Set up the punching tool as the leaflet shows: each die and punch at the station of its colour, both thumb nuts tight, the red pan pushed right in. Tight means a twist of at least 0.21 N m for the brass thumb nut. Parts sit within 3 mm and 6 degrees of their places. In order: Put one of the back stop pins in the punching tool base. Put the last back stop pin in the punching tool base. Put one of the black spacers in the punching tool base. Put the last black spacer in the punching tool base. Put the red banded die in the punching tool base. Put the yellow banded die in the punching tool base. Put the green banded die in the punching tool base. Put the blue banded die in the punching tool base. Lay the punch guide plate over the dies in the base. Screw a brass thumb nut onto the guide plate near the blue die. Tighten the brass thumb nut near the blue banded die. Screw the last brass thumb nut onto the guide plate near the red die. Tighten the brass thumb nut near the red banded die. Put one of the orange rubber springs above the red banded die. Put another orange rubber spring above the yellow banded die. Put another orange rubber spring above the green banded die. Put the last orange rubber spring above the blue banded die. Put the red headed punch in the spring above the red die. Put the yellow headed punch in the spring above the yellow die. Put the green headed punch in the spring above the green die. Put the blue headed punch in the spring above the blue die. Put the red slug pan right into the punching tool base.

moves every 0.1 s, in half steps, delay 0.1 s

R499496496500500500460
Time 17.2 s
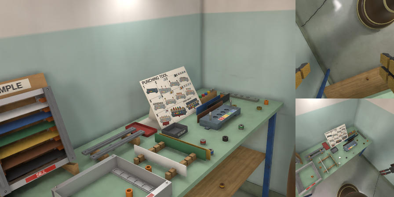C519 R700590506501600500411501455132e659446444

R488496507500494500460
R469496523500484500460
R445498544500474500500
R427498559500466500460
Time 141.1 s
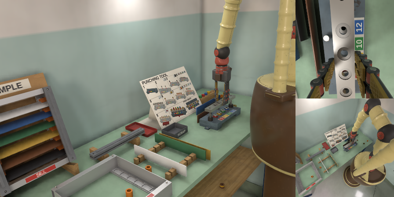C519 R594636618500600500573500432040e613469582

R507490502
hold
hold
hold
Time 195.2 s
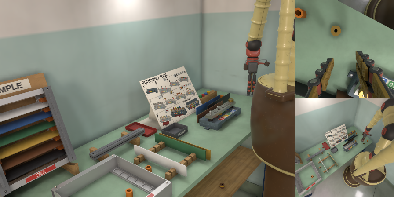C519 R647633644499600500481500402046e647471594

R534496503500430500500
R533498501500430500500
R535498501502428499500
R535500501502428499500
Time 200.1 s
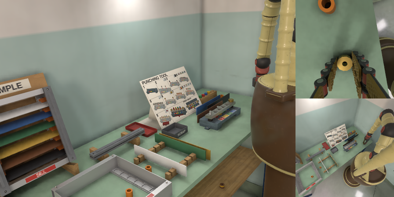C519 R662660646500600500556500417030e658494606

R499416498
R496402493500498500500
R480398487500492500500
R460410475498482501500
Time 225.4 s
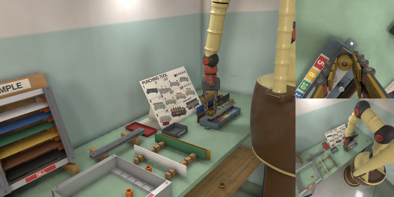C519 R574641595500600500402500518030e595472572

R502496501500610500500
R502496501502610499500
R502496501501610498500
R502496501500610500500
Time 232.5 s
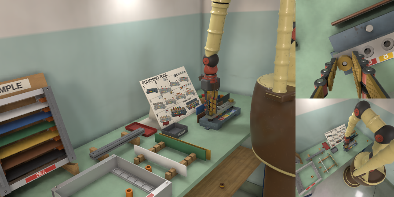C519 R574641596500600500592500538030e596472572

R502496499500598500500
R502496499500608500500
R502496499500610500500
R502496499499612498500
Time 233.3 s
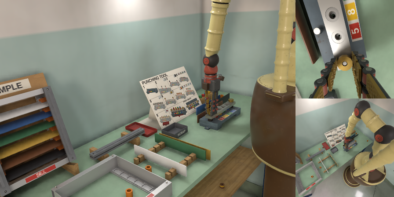C519 R574641596500600500550500413030e595472572

R502496499500612500500
R502496499500612500500
R502496499500610500500
R500496500500610500500
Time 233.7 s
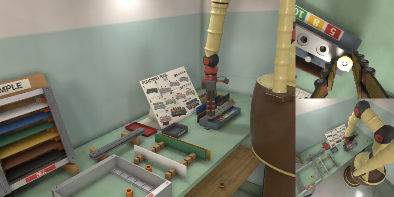C519 R574641596500600500469500405030e595472572

R500496500500612500500
R500496500502612499500
R500496500502610499500
R500496500502610499500
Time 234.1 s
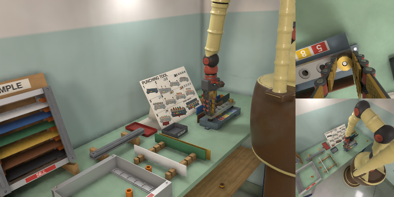C519 R574641595500600500409500458030e595472573

R500496500500612500500
R502496499500612500500
R502496499499610498500
R502496499499610498500
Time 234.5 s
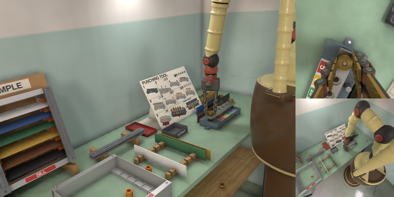C519 R574641595499600500408499539030e595472573

R502496499499612498500
R502496499500612500500
R502496499500610500500
R502496499499610498500
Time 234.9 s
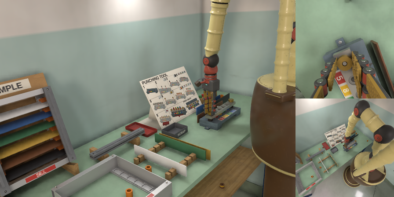C519 R574641596500600500466500594030e595472573

R502496499499608498500
R502496499500586500500
R502496499500560500500
R502496499500532500500
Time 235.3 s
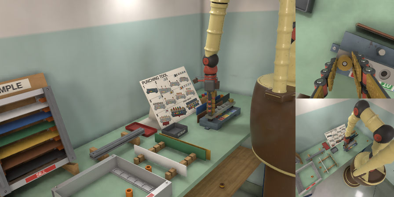C519 R574641596500600500539500592030e594472573

hold
hold
R502496499500500500510
hold
hold
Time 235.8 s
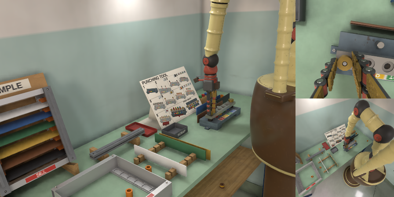C519 R574641596500600500552500585030e594472573

hold
hold
hold
hold
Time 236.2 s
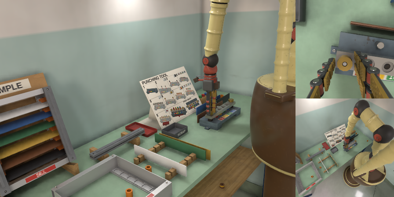C519 R573641596500600500552500585040e594472573

hold
R504498499500480500500
R504498499500454500500
R502496499501424502500
R501496498501402502500
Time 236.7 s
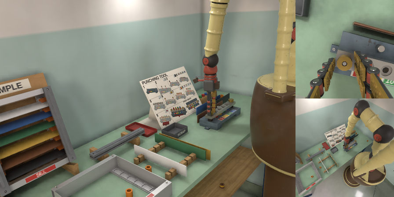C519 R574641596500600500538500593040e594472573

R503496497500392500500
R504498499500388500500
R502498499498388501500
R504498499498390501500
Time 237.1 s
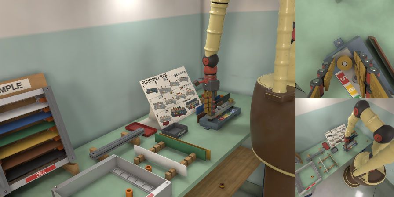C519 R573641596500600500462500593040e594472573

R504496499501390502500
R504496499501390502500
R503496497500390500500
R502498499500388500500
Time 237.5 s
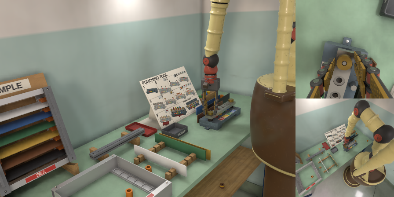C519 R574641596500600500406500535040e595472573

R502498499498388501500
R504498499498390501500
R504496499500390500500
R504496499501388502500
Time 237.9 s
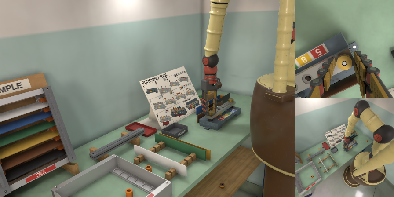C519 R573641596500600500411500455040e594472573

R502496499501390502500
R502498499500390500500
R502498499500388500500
R504498499498388501500
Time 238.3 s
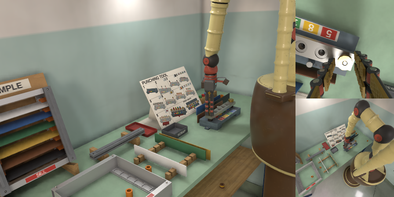C519 R574641596500600500473500404040e595472573

R504496499498390501500
R502496499501390502500
R502496499501390502500
R503496497500390500500
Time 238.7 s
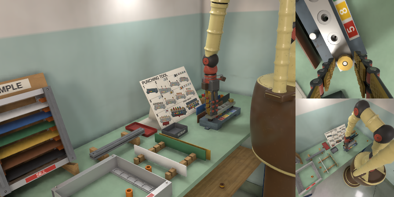C519 R574641596500600500553500415040e595472573

R502496499500388500500
R502498499501388502500
R502498499501390502500
R504498499500394500500
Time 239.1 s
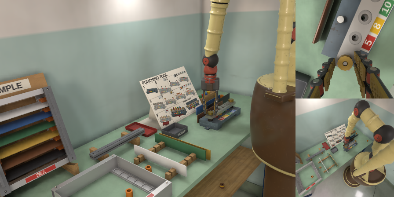C519 R573641596500600500598500481040e595472573

R502496499500414500500
R502496499498440501500
R503496497498468501500
hold
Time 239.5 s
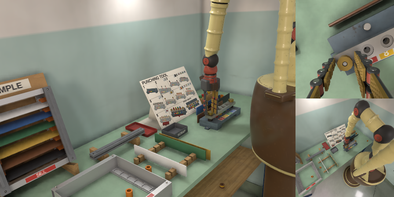C519 R573641596500600500590500544040e595472573

hold
R502498499
R502498499500500500460
hold
hold
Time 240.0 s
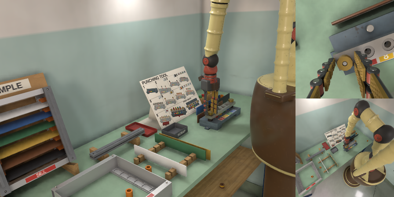C519 R574641596500600500588500548040e595472573

hold
hold
hold
hold
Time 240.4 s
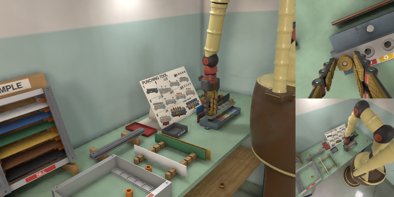C519 R574641596500600500588500548033e595472573

hold
hold
hold
R502496499501522502500
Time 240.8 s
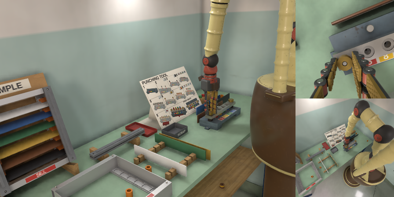C519 R574641596500600500588500548030e595472573

R502496499502546501500
R502496499502574499500
R502496499500594500500
R502496499500604500500
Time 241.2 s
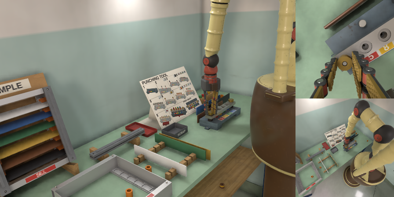C519 R574641596500600500598500518030e594472573

R502496499500606500500
R502496499500606500500
R502496499500606500500
R502496499499606498500
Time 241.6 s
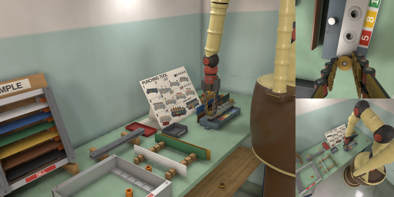C519 R574641596500600500583500444030e595472573

R502496499499606498500
R502496499500608500500
R502496499500608500500
R502496499500606500500
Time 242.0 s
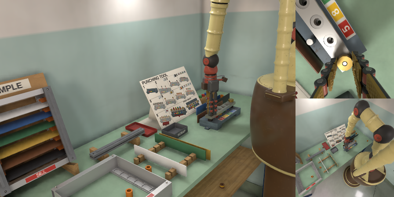C519 R574642596500600500518500402030e594472573

R502496499500606500500
R502496499500606500500
R502496499500608500500
R502496499502608499500
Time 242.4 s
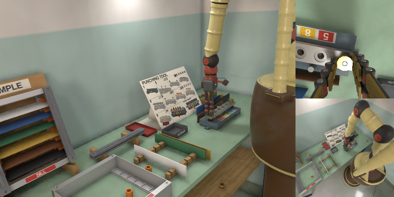C519 R574642596500600500443500418031e594472573

R501496498500604500500
R501496498500586500500
R502496499500562500500
R501496498498534501500
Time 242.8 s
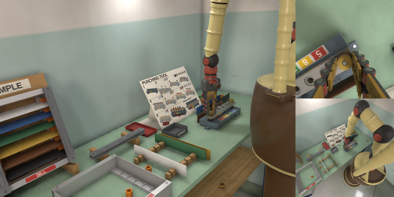C519 R574641596500600500403501477031e594472573

hold
hold
R502496499502522501500
R502496499502544501500
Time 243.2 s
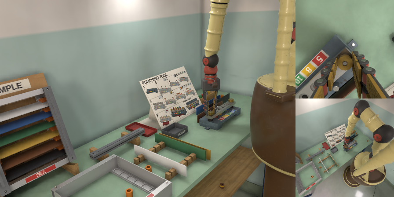C519 R574641596500600499400500491030e594472573

R500496500500552500500
R502498499500548500500
R502498499500532500500
hold
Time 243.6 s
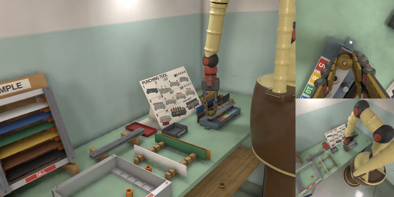C519 R574641596500600500403500524031e594472573

hold
R499496498501500502513
hold
hold
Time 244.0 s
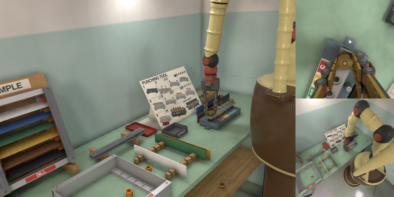C519 R574642596500600500404500529030e594472573

hold
hold
R504498499
hold
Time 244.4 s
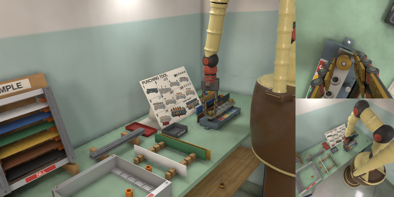C519 R573641596500600500404500529043e594472573

hold
R504496499500500500500
hold
hold
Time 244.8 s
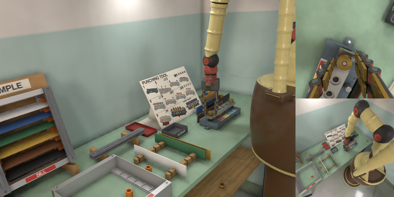C519 R574642596500600500404500529044e594472573

R501472498500500500497
R496450493500494500500
R474452466500474500500
R451472434500452500500
